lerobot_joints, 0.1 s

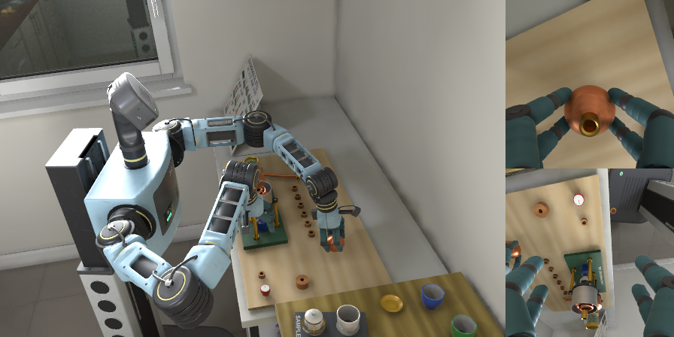R joints 102 48 -77 124 -65 84 74, 349 -66 259, -3 34 -94, -100 -9 0, 99, tips 19 -58 131, 19 57 131, -19 58 131, -19 -58 131. L joints 90 18 -97 73 -96 76 -43, 578 56 79, 18 -3 -98, -16 -99 0, 37, tips 19 26 130, 19 -27 130, -19 -27 131, -19 27 130. Torso joints 651. Base. Camera 521 -1026 1110, -13 81 -57, 99 10 -8
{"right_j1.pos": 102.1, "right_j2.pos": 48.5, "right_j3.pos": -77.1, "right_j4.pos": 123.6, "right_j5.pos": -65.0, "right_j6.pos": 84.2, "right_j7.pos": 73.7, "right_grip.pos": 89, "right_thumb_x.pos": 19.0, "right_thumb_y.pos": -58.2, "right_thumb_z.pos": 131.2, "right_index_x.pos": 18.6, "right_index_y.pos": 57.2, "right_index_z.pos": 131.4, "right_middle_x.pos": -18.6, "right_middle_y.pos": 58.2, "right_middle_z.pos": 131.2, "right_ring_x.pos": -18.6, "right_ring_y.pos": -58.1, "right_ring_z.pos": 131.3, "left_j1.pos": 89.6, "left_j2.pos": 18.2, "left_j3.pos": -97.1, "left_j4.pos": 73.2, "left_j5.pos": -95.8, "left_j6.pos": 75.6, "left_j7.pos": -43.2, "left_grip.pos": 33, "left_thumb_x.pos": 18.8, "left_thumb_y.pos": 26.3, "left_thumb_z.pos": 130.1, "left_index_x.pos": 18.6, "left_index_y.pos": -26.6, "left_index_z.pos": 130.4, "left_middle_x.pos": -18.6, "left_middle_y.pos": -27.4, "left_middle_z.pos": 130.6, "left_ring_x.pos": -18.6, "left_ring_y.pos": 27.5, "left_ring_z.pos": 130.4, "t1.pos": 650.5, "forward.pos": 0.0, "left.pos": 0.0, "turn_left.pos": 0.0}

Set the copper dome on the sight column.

{"right_j1.pos": 102.1, "right_j2.pos": 48.5, "right_j3.pos": -77.1, "right_j4.pos": 123.7, "right_j5.pos": -65.1, "right_j6.pos": 84.2, "right_j7.pos": 73.8, "right_grip.pos": 89, "right_thumb_x.pos": 18.9, "right_thumb_y.pos": -57.4, "right_thumb_z.pos": 131.1, "right_index_x.pos": 18.6, "right_index_y.pos": 57.6, "right_index_z.pos": 131.3, "right_middle_x.pos": -18.6, "right_middle_y.pos": 57.4, "right_middle_z.pos": 130.9, "right_ring_x.pos": -18.6, "right_ring_y.pos": -57.6, "right_ring_z.pos": 131.3, "left_j1.pos": 95.3, "left_j2.pos": 31.3, "left_j3.pos": -95.7, "left_j4.pos": 90.7, "left_j5.pos": -92.3, "left_j6.pos": 79.0, "left_j7.pos": -49.1, "left_grip.pos": 19, "left_thumb_x.pos": 18.8, "left_thumb_y.pos": 15.2, "left_thumb_z.pos": 126.9, "left_index_x.pos": 18.6, "left_index_y.pos": -9.3, "left_index_z.pos": 125.0, "left_middle_x.pos": -18.6, "left_middle_y.pos": -9.0, "left_middle_z.pos": 125.0, "left_ring_x.pos": -18.6, "left_ring_y.pos": 9.1, "left_ring_z.pos": 125.0, "t1.pos": 650.9, "forward.pos": 0.0, "left.pos": 0.0, "turn_left.pos": 0.0}
